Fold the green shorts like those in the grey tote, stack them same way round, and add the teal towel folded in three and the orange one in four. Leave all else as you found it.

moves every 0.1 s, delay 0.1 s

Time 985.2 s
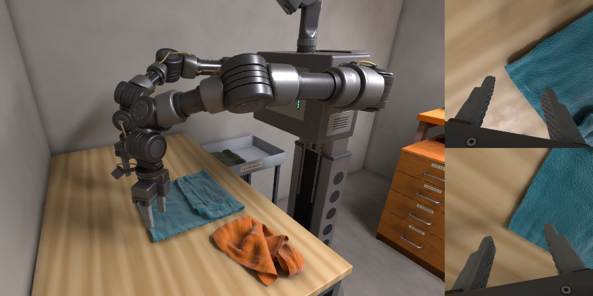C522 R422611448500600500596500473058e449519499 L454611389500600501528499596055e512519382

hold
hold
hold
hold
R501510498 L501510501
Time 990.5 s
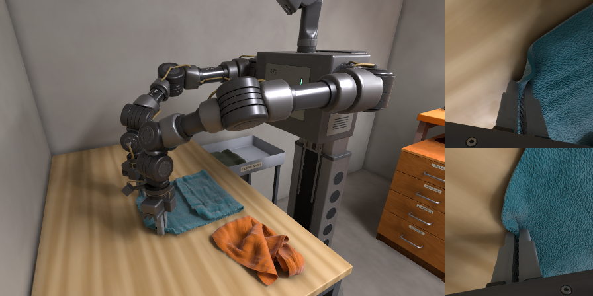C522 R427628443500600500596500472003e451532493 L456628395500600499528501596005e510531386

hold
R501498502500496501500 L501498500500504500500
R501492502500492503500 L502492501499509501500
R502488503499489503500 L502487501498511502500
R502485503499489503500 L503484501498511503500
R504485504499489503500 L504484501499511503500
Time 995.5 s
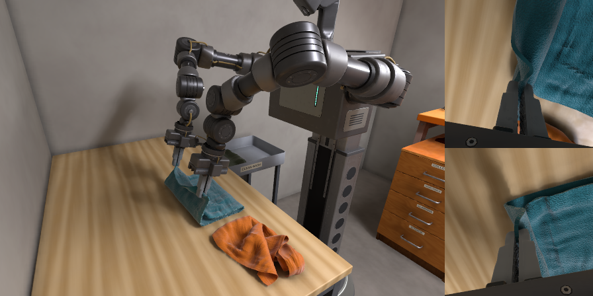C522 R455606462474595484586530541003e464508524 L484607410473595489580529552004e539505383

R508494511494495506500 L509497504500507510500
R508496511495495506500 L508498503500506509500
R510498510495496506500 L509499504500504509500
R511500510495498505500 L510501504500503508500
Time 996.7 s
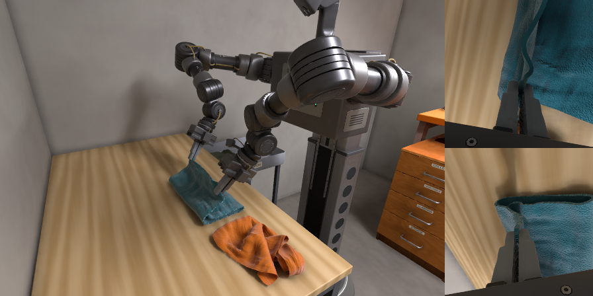C522 R469607474457581460572557540003e461515537 L497609417439579496572557539004e545513370

R500501501 L500500499
hold
hold
hold
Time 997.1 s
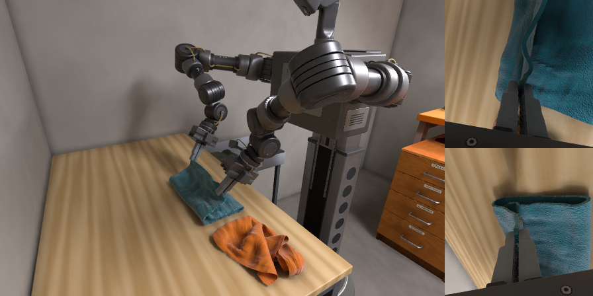C522 R470608474457581460572557539003e461515537 L497609417439579496571558540004e546514370

hold
R506506504500500502500 L506506503498500501500e496510503
R513513508499500503500 L512511507498500502500e494521503
R516516510499500504500e500520479 L515514509498500503500
R514515509499500504500e500523478 L513512507497500503500
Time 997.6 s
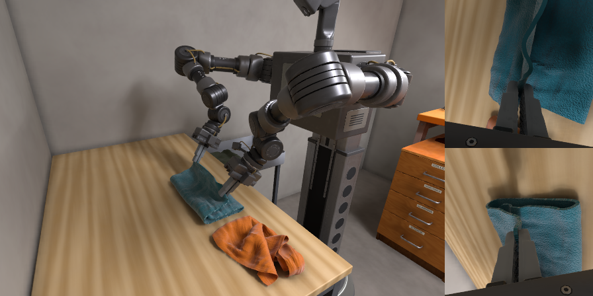C522 R474611476455579459570560539003e461519533 L501613419437577495570560539004e544520370

R513514507499500503500e502520476 L511511507497500502500
R511513507499500502500e503513474 L510510506498500502500
R509511506499501502500e506508470 L509509505498499502500e488511516
R508511505500501502500e508506467 L509509504e489513514
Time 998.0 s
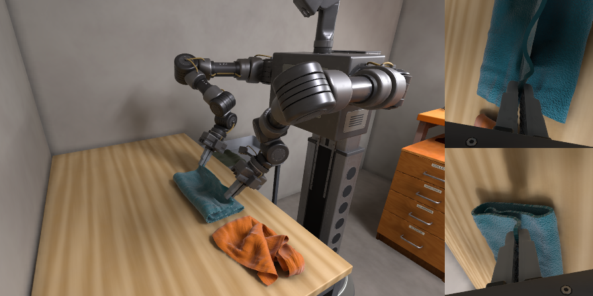C522 R479617479452577458568563538003e462526524 L505617422435575493568563537004e539524376

R507510504500500502500e510502463 L508508503498499501500e490513513
R505509503500500502500e512500464 L506508503e491513512
R502504502e509497475 Le494508510
R500502501e504499488 L501501500499499501500
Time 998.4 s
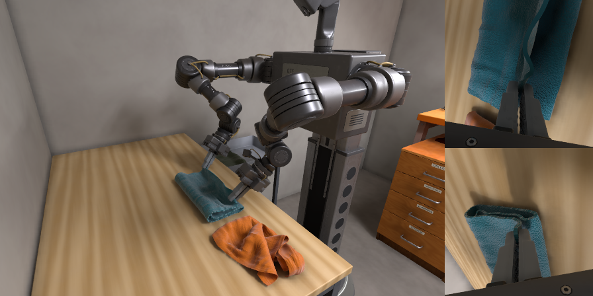C522 R481620480451576457567564538003e466526511 L507620423434575492568564537004e537528380

Re501500497
L500500500499500500500
hold
hold
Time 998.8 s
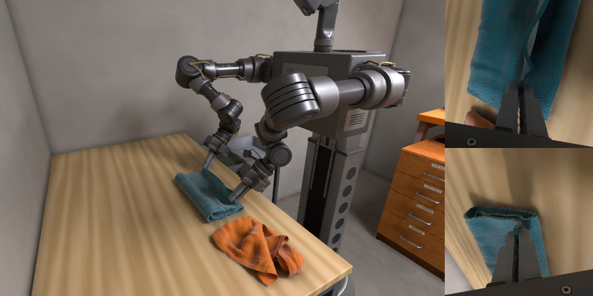C522 R481620480451576458567564537003e466526511 L507620423434575491567564537004e536528382

hold
R499499500500500500510 L500500500500500501510
L500499500500500501508
R500499500499500500500 L501499500
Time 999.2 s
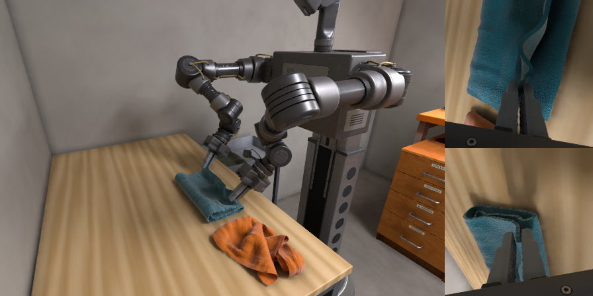C522 R481620480451576458567564537013e465527512 L507620423434574491567565537014e536528382

R501500500499500500506 L501499500500500500505
R501499500
R501499500500500500503 L501500500501500500509
R501499501501500499500 L503499502501500499500
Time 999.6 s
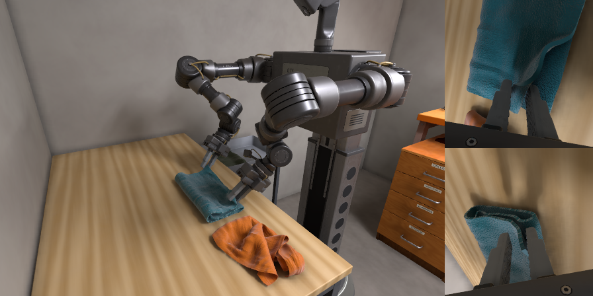C522 R481620480451576457567564537022e466526512 L508620423434574491567564537021e536528381

R503500501502501498503 L506500502500499498503
R504499503502501498500 L509500504500499497500
R505499504502500498500 L511500506500499496503
R506499504502501498500 L512499505500499496500
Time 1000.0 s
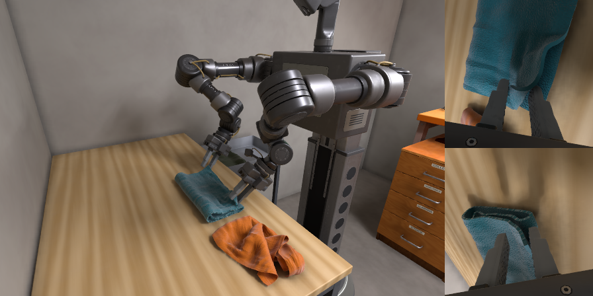C522 R482619481453578459569562538025e466525510 L511620425437577491569562538027e533526386

R506499504503501498505 L511499505500498496500
R505499504503501498500 L510499504500498497500
R504497503503501497505 L508498503500499496507
R504495502504501495500 L505495504500498493500
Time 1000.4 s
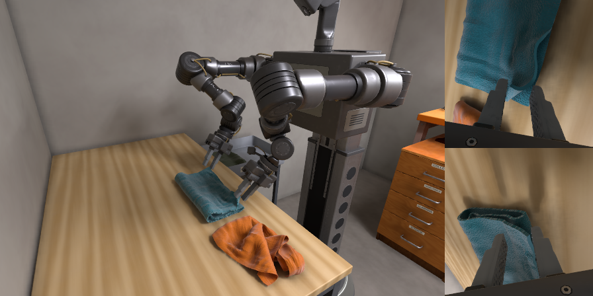C522 R485619483455581463571558539035e467522507 L515619426441580490571558539034e530524393

R504491500506501493505 L503491505501498490505
R506486497507501492500 L502486506502498489500
R507482495507501492505 L502483507502498489505
R508482493507501492500 L501482507502497488500
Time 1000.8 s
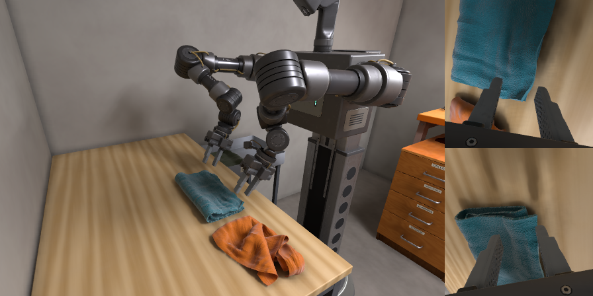C522 R486615482462587470577548542045e465517514 L516615428451587489577548542044e532518391

R508485493507501492505 L500485508501497488505
R506489493507501492500 L497488507501498490500
R504491492506501494505e503483501 L496491506501499492505
R501493490505501495500e503486500 L494493504501499492500
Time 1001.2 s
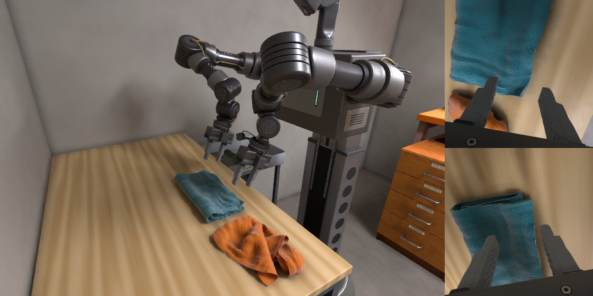C522 R489609479472594480582534545055e467506516 L515609431466594489582535546054e534508390

R500493488505500495505 L492494502501499492505
R498494487505500494500 L490495501501499493500
R497495486505500494505 L488495502501500493505
R495497485504501495500 L486497502501500493500
